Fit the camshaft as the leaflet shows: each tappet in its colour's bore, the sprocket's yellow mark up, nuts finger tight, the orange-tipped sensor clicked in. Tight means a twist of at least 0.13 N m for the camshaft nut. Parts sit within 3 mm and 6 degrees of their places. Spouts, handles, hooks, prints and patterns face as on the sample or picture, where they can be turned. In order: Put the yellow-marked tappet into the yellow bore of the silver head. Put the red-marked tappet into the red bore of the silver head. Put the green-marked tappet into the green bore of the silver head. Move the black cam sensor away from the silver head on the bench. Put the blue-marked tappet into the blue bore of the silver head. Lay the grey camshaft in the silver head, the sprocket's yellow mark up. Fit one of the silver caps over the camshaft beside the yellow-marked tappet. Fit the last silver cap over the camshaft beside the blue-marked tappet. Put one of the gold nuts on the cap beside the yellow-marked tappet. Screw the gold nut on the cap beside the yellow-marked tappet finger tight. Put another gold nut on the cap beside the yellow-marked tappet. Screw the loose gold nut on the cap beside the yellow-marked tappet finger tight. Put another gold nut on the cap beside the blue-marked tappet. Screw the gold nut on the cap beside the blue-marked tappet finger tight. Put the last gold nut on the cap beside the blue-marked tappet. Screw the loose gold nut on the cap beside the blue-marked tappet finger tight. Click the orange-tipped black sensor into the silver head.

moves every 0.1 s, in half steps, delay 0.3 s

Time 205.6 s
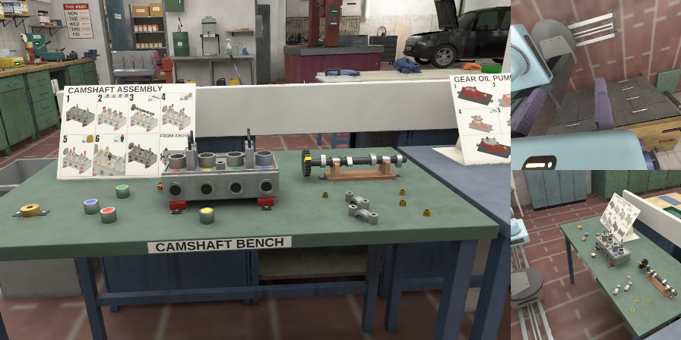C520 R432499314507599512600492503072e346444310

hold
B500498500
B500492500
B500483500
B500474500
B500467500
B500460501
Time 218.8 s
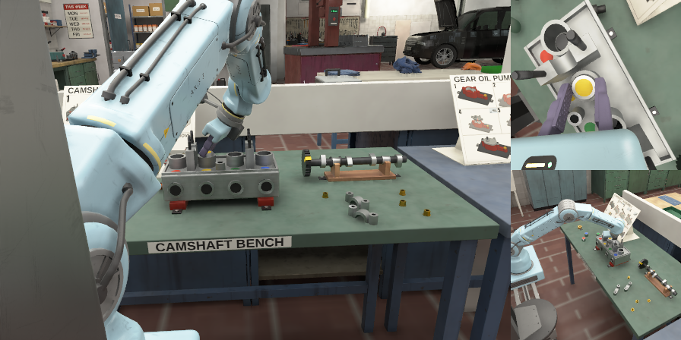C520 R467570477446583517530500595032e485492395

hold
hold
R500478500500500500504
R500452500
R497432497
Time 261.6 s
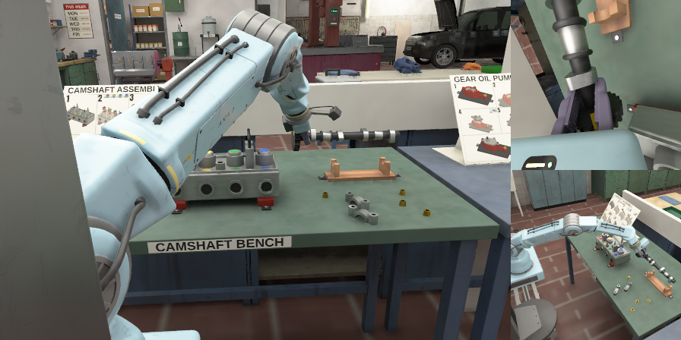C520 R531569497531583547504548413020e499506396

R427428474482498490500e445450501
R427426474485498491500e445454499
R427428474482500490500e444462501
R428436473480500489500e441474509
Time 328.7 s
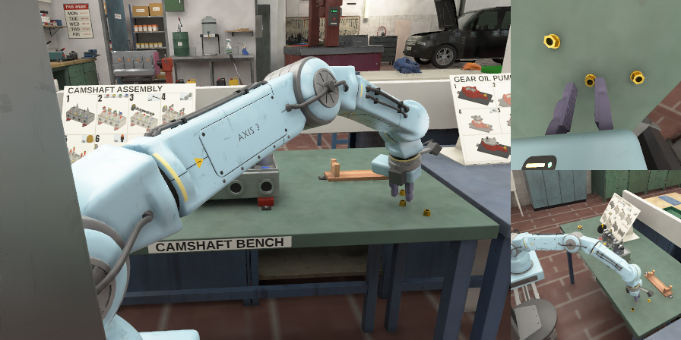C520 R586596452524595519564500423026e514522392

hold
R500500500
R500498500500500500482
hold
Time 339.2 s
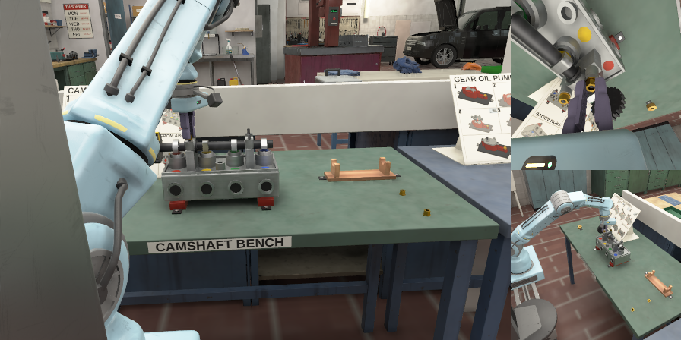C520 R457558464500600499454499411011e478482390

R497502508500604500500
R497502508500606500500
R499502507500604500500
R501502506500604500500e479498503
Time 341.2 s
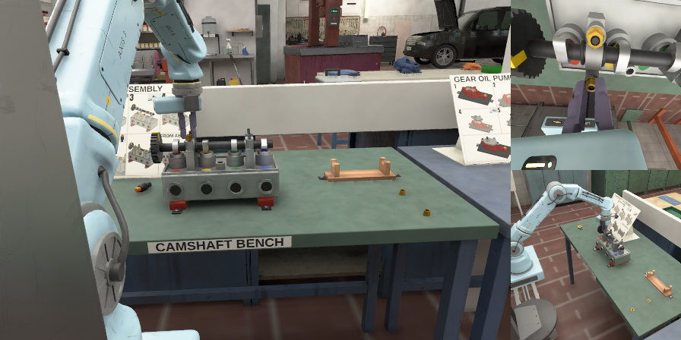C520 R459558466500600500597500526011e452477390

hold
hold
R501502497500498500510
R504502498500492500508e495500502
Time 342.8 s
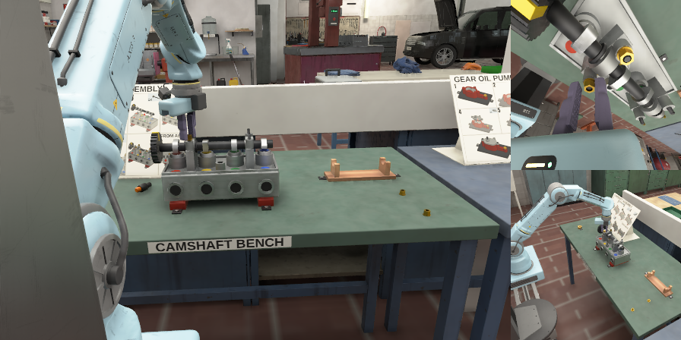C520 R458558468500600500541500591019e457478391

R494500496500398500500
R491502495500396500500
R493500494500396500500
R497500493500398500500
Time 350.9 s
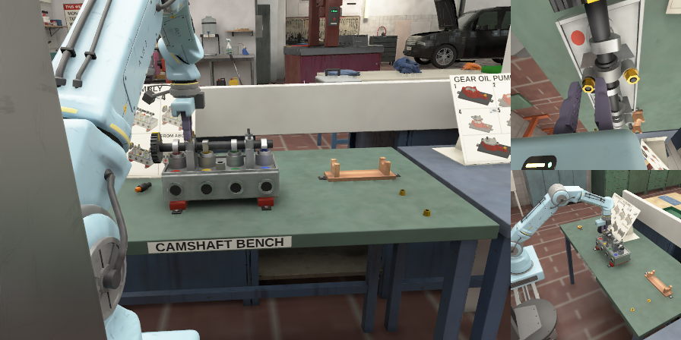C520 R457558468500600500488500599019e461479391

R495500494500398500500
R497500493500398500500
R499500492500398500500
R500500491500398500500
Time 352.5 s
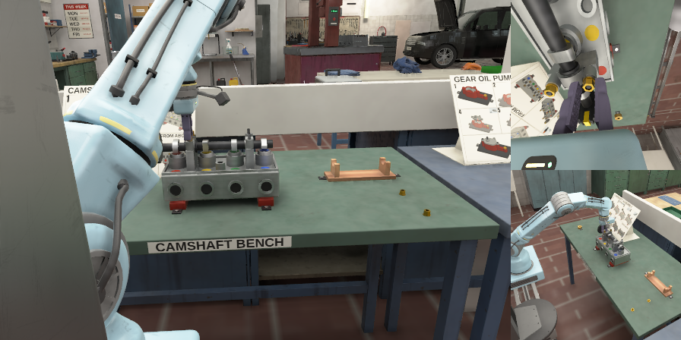C520 R458558463501600499512499401019e482483389

R502500505498402501500e537536509
R503502507500414500500e542546514
R504502505500452500500e526528508
hold
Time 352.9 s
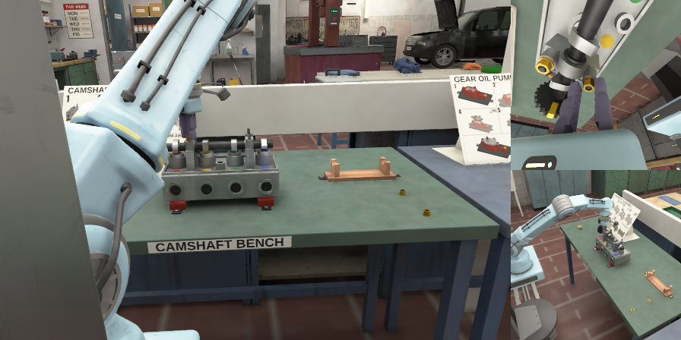C520 R459558464500600500576499435019e486486390

hold
R500500500500500500500
hold
hold
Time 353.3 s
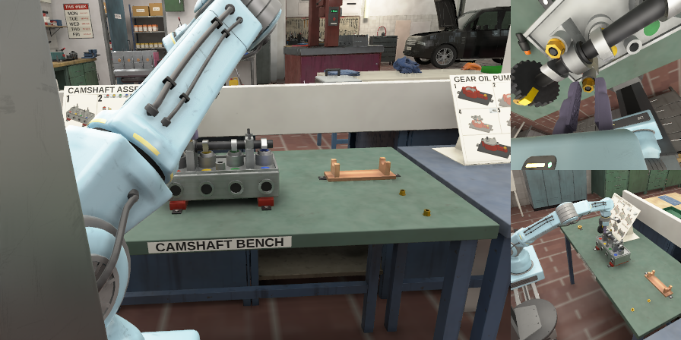C520 R460558465501600499596499471019e492492392

R496500500500500500487
R494500501500508500500
R493500499500542500500e484486499
R497500497500578500500e473472493
R497500497500594500500e468470493
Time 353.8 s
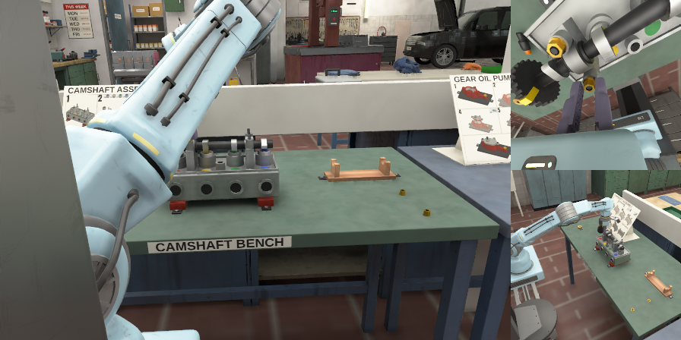C520 R459558465501600499596499470013e491492392

R497500497500598500500
R495500498500598500500
R495500498502600499500
R496500500501598497500
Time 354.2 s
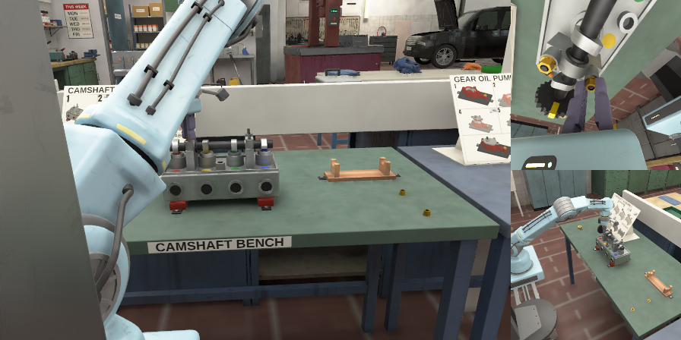C520 R458558464500600499564499423011e486487391

R494500501499598498500e482492499
R494500501500600500500
R495500502500602500500
R495500502500604500500
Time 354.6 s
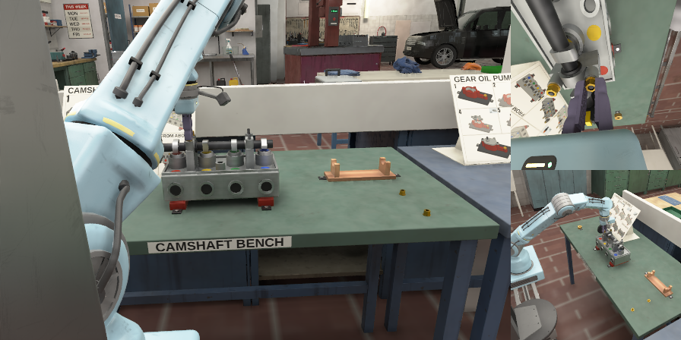C520 R457558464501600499494499400011e482484390

R495500504500604500500
R495500504500602500500e481494502
R495500504499602498500
R498500505499604498500
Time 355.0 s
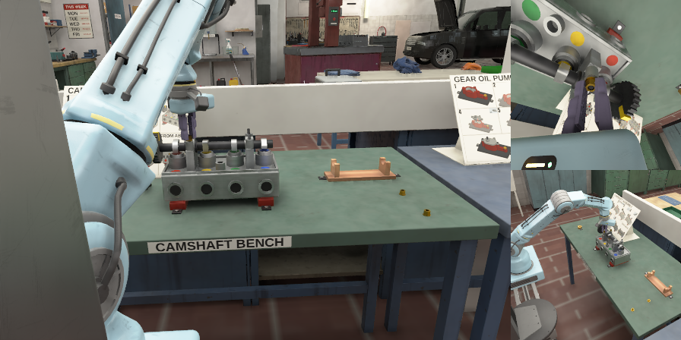C520 R456558465500600499426500433011e478482390

R498500505500604500500
R500500504500604500500e481496502
R500500504500602500500
R502500504500602500500
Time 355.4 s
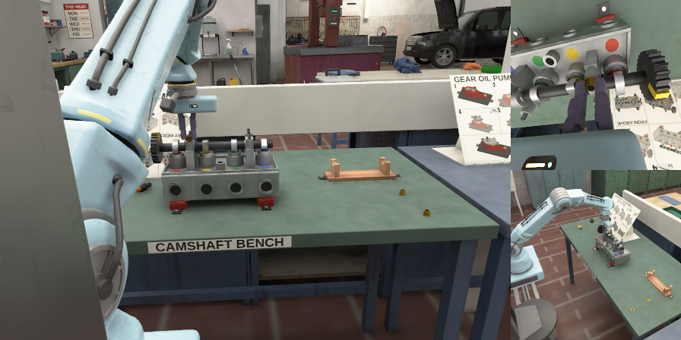C520 R456558466501600499400501505011e473480391

R502500504500604500500
R502500504500604500500e478498501
R503500501500602500500
R503500501500604500500
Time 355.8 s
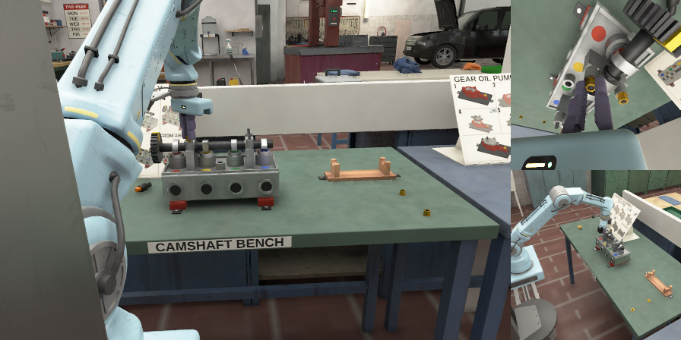C520 R457559467500600499432501574011e468479391

R503500501500604500500
R502500499500604500500e479496498
R502500499500604500500
R501500497500602500500
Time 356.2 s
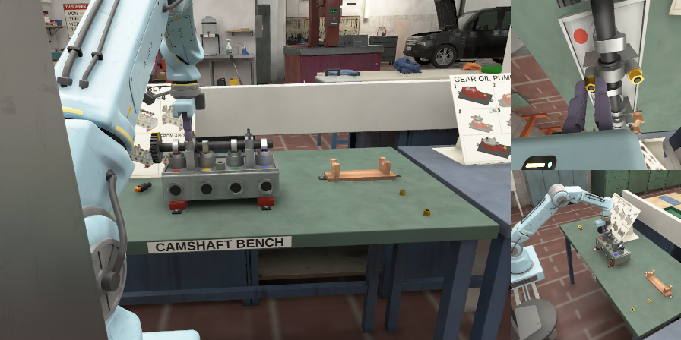C520 R458559467500600499505501600011e463478391

R501500497500602500500
R500500496500604500500
R498500496500602500500e475496498
R498500495500604500500
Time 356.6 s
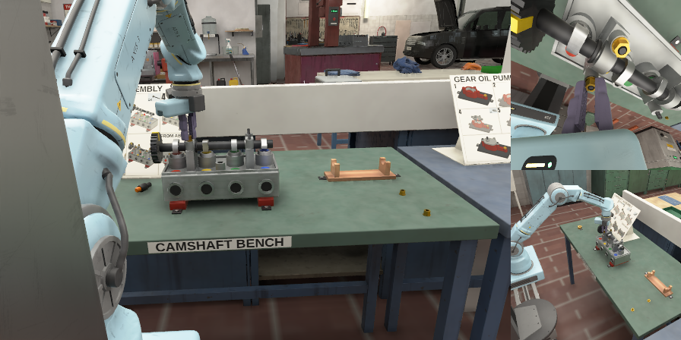C520 R459559466500600499574500567011e458478391

R498500495500602500500
R497500497500574500500
R497500499500534500500
hold
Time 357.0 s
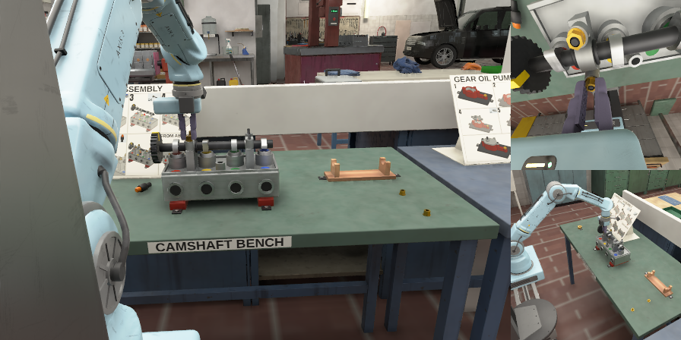C520 R459558465500600499600500495011e452477390

hold
R500500500500498500510
R504500498500492500508
R505500502500464500500e503502501
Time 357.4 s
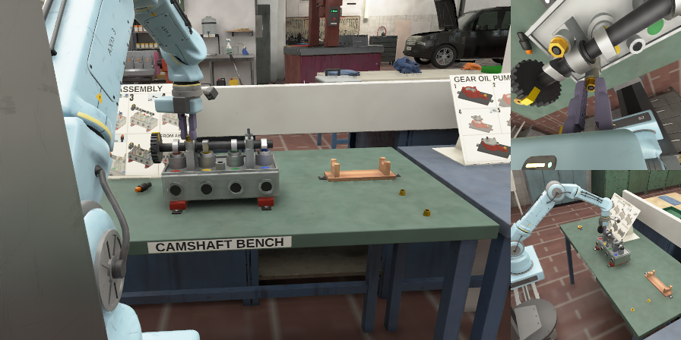C520 R459558465500600499596499471011e448477390

R504500505500434500500
R501502506500416500500
R499502507500404500500
R497500508500398500500
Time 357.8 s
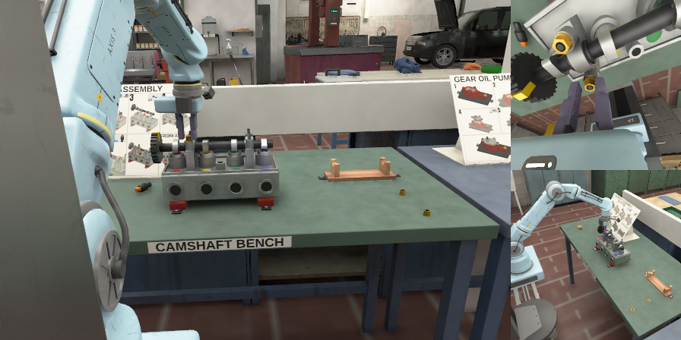C520 R460558465500600500598500482019e449477390

R497500508500398500500
R496500506500396500500
R494500505498396501500e530506504
R491500504498396501500e530506504
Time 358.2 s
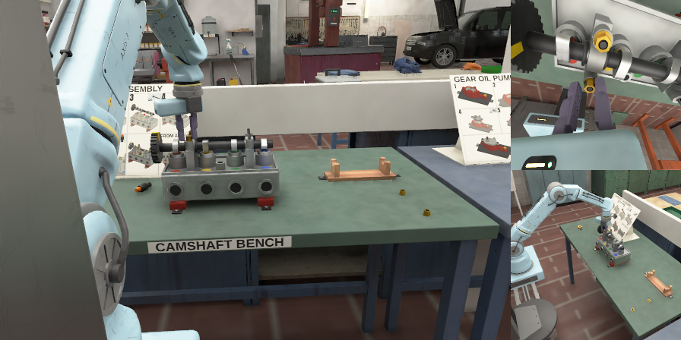C520 R459559467500600500582500558019e453477391

R493500503500398500500e525504502
R491500500500398500500e520504500
R492500497500396500500e520504500
R492500497500396500500
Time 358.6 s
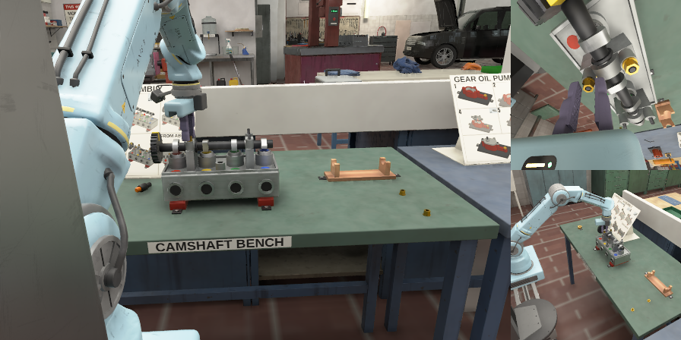C520 R458559468500600499526501597019e460479392

R492500497500398500500
R493500494500398500500
R495500494500398500500
R499500492500398500500e527502497
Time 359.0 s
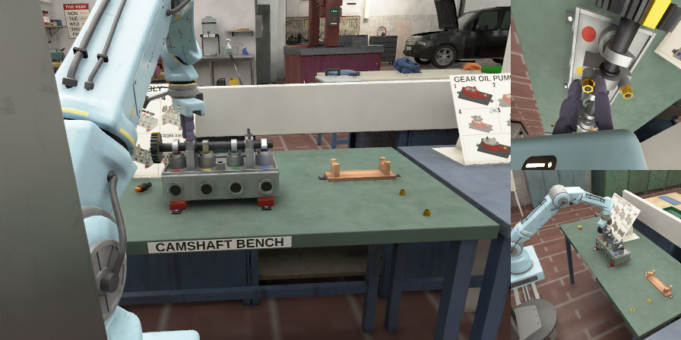C520 R456559467500600499442501581019e464479391

R499500492500398500500e529502496
R500500491500398500500e527502497
R500500491500396500500e524504496
R503500492500396500500e524504496
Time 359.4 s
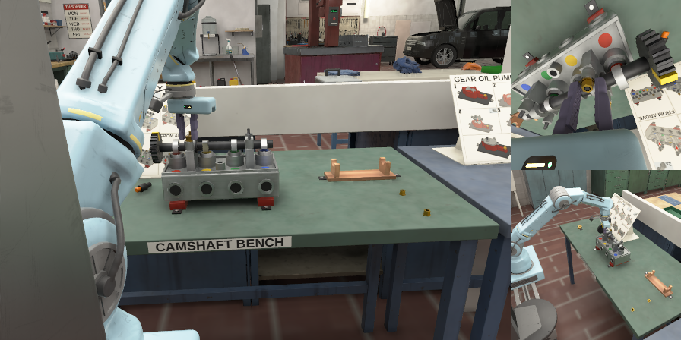C520 R455559466500600499401501516019e469480391

R506500493500398500500
R506500493500398500500
R506500495500396500500
R507500497500398500500
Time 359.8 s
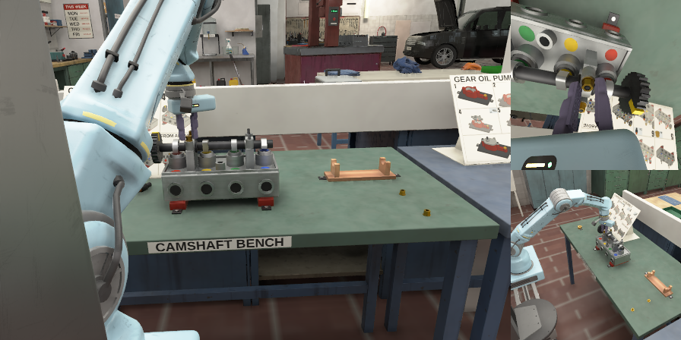C520 R455558464501600499419500442019e474481390

R510500498500400500500e529512500
R509500500500400500500
R510500502498402501500
R508500503498402501500
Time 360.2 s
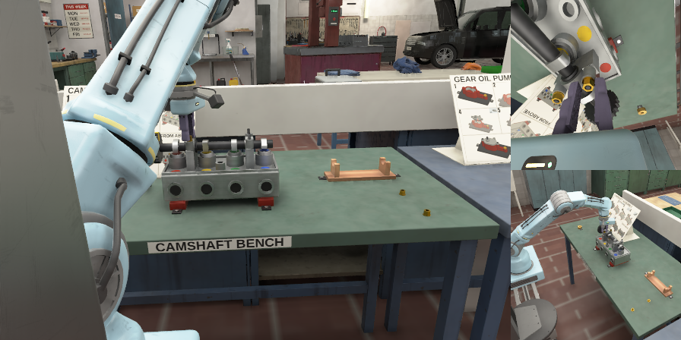C520 R457559463501600499483500402019e479482389

R506500504500402500500
R506500504500404500500e521516503
R504500505500400500500e537534509
R505502506498410501500e545548512
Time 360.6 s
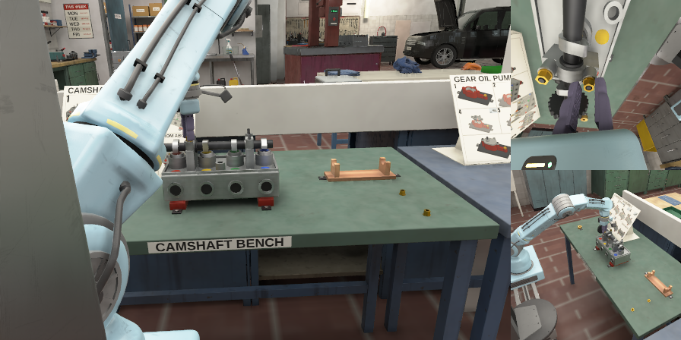C520 R459559464501600499554499416019e484484390

R502500505498448501500e528534509
R501500502
hold
R500502500500500500500
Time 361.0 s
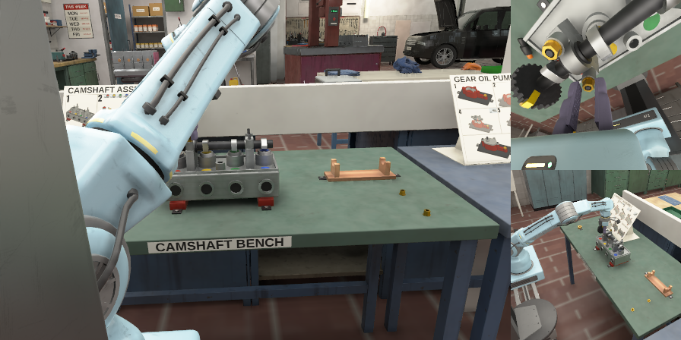C520 R460559465501600499595499469019e491491392

R498500501500500500487
R496500502
R495500502500510500500
R497502499500544500500
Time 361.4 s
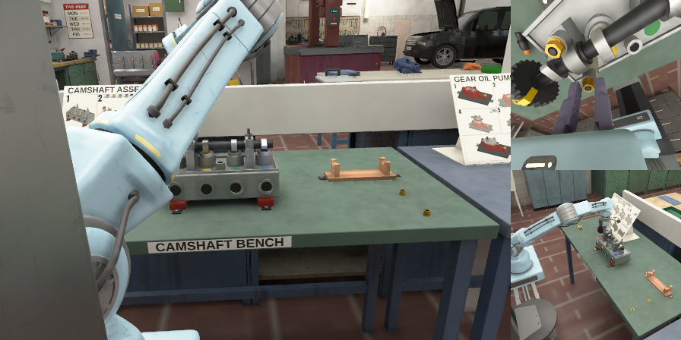C520 R460559465501600499596499471019e492493392

R497502497502578499500
R497502497502594499500
R497502497500596500500e495494498
R497502497500596500500
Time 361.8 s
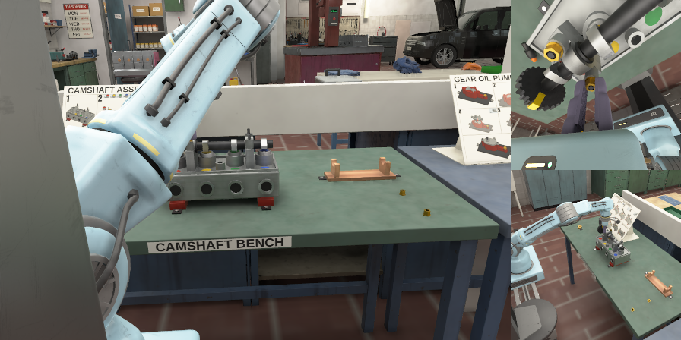C520 R459559465500600499587499451011e491492392

R496502500500598500500
R496502500500598500500e491492500
R496502500502598499500
R495502502501600497500
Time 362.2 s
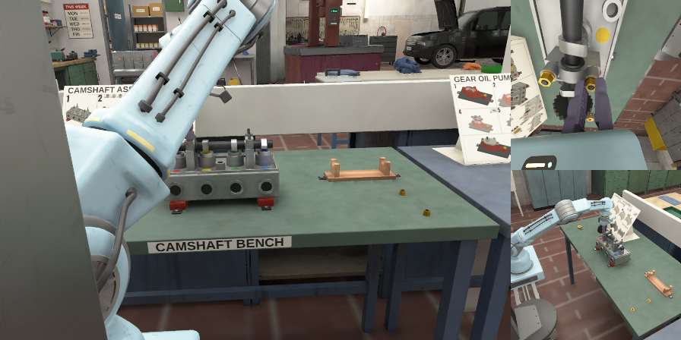C520 R458559464500600499531499405011e489490391

R495502502499600498500e486496502
R495502502500600500500
R497502503500600500500
R497502503500598500500
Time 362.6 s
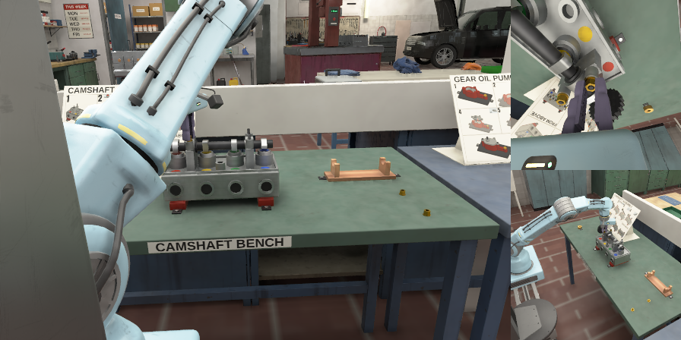C520 R457559464501600499458500409011e486487391

R498502505500598500500e486494502
R498502505500600500500
R500502504500600500500
R500502504500600500500e485496500
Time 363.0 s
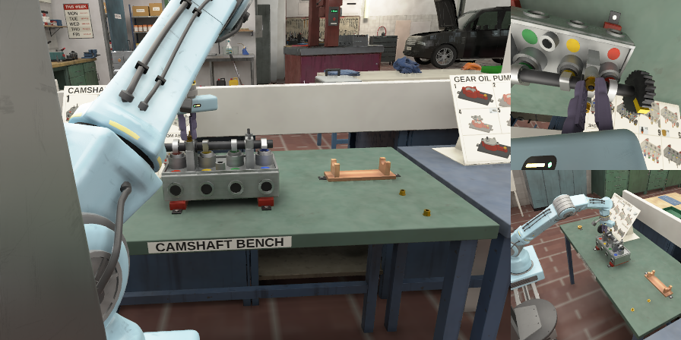C520 R456559465500600499407500463011e483486391

R500502504500600500500
R502502504500598500500
R502502504499600498500e486496502
R503502503499600498500
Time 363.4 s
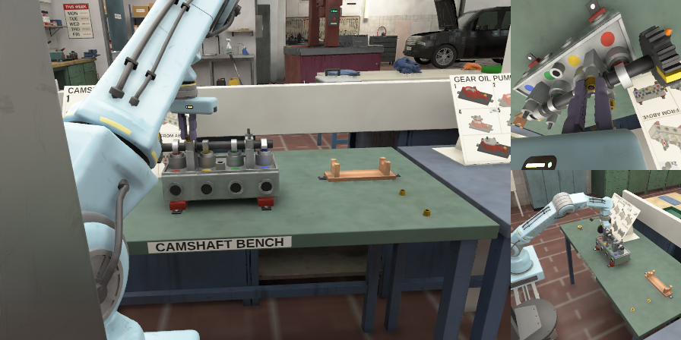C520 R456559466500600499407501537011e480484392

R503502503500598500500
R503502501500600500500
R503502501502600499500
R504502500502600499500e486492498
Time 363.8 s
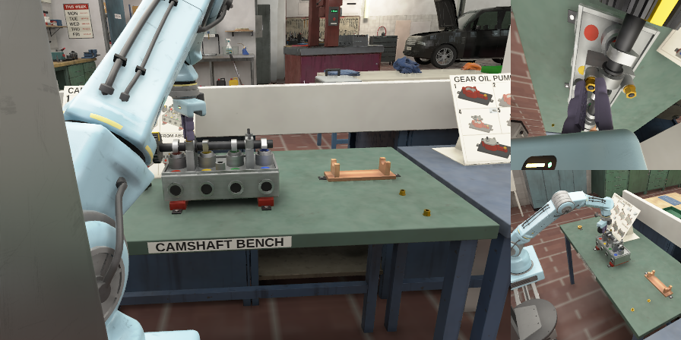C520 R457559467501600499458501591011e476483392

R504502498500596500500
R502502499500586500500
R502502499500572500500
R500502500500556500500
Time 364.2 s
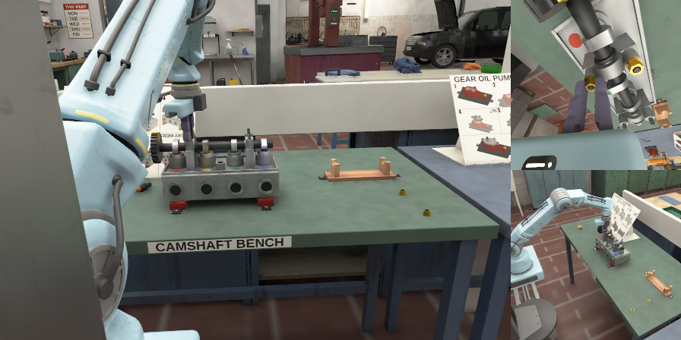C520 R458559467501600499531501595011e472481391

R500502500500542500500
R500502500500532500500e499498498
R500502500500526500500
R500502500500516500500
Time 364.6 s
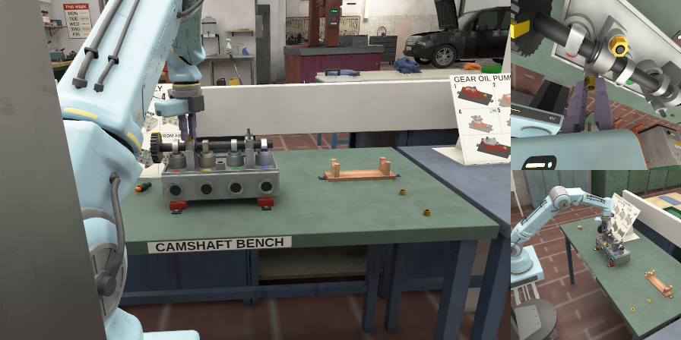C520 R459559466501600499573500568011e468480391

hold
hold
R501502502501502502510
R503502503501502502508
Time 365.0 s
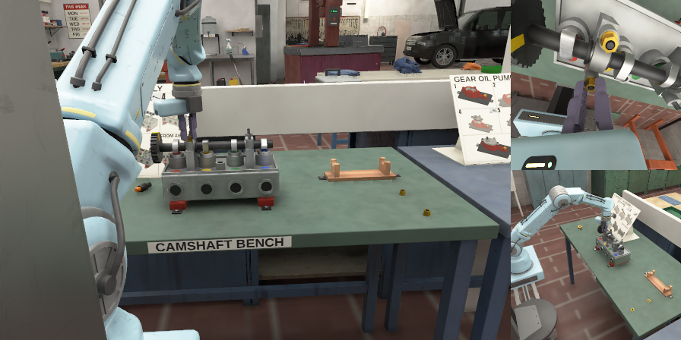C520 R459559466501600499582500557012e468479391

hold
hold
hold
hold
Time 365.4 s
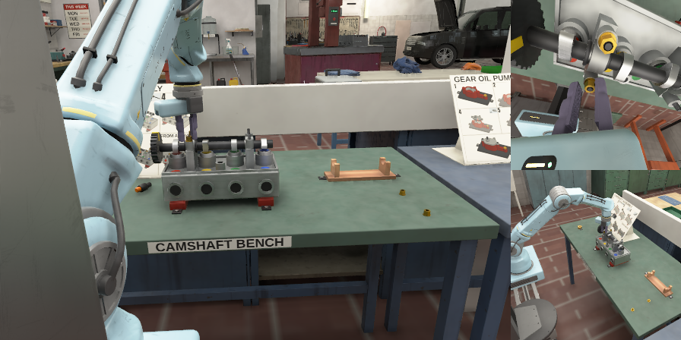C520 R459559467500600499583500556020e468479391

hold
R503476501500500500506
R509456500501494497500
R524458500501470493500
R544474500499446487500
R566486501497432484500
